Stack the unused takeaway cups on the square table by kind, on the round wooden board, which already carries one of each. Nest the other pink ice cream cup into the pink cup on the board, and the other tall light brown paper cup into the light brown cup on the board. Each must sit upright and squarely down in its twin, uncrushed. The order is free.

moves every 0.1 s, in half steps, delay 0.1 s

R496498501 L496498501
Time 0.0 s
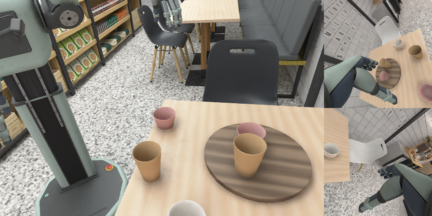C535 R430552322500600500546499411081t513490603i518589604m503590605r489590602e354485357 L496543417500600500454500589081t513510603i518411604m503411605r489410602e435466424

L494512503499500499500t500497501i500503501m500504500r500504500
L490536507497500497500t500493501i500507501m500507500r500507500
L485564513494500497500t500490501i500510501m500510500r500510500
L480588514491500497500t500489500i500510500m500511500r500510500
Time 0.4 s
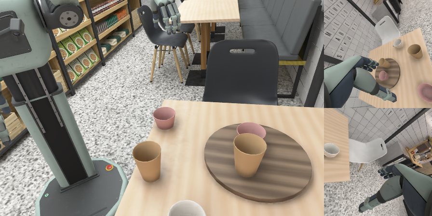C535 R430552322500600500546500411081t513490603i518589604m503590605r489590602e354485357 L494551418501600498454503589073t513503605i518419606m503418605r489417602e438468424

L479602516491502497500t500490500i500510500m500511500r500511500
L478606517491502494500t500490500i500510500m500511500r500511500
L476604519491500494500t500489500i500510500m500511500r500511500e590540546
L476602519491500494500t500488500i500511500m500511500r500511500e594550564
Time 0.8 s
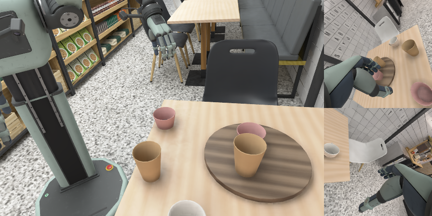C535 R430552322500600500546500411081t513490603i518589604m503590605r489590602e354485357 L491573422504600491454510588046t513491605i518432606m503432605r490431602e456475431

L476602516491502494500t500493500i500507500m500504500r500505500e598568571
L476604516491502494500t500492499i500505499m500503499r500505500
L479604516491500494500t500501500i500502500m500502500r500502500
R497500500 L479604516490500496500t500499500i500503500m500504500r500504500
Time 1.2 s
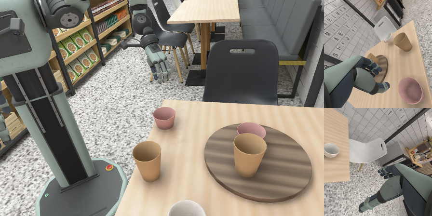C535 R430552322500600500546500411081t513490603i518589604m503590605r489590602e354485357 L486596425508599485454517587031t513482604i518439605m503438605r490439602e477493448

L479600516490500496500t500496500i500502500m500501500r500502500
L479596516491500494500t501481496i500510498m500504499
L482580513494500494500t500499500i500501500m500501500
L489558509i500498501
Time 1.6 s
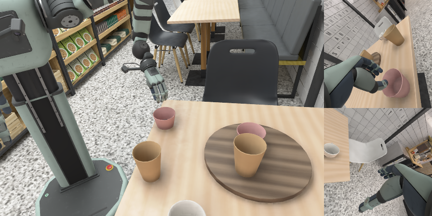C535 R430552322500600500546500411081t513490603i518589604m503590605r489590602e354485357 L483617428511597479455524586016t513472603i518446604m504441605r490440602e485518468

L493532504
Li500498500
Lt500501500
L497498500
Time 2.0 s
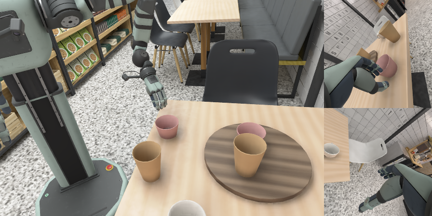C535 R430552321500600500546500411081t513490603i518589604m503590605r489590602e354485357 L482622429511597479455524586026t513480604i518442605m503441605r490440602e485522471

hold
L500496492
L504494476
L508494460
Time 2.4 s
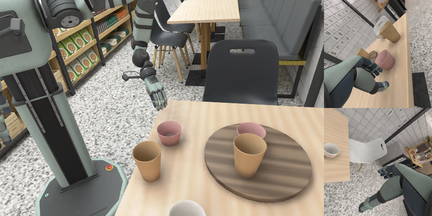C535 R430552322500600500546500411081t513490603i518589604m503590605r489590602e354485357 L483621426511597479455524586026t513480604i518441605m503441605r490440602e485521471

L512492448
L511492449
L507494462
L504494479
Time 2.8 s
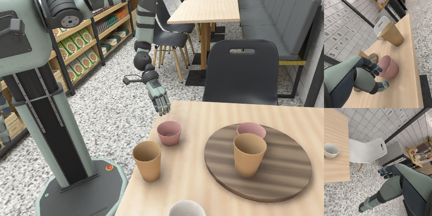C535 R430552321500600500546500411081t513490603i518589604m503590605r489590602e354485357 L485621416511597479456524586026t513480604i518441605m503441605r490440602e485520468

hold
hold
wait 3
L496498501
L494498503
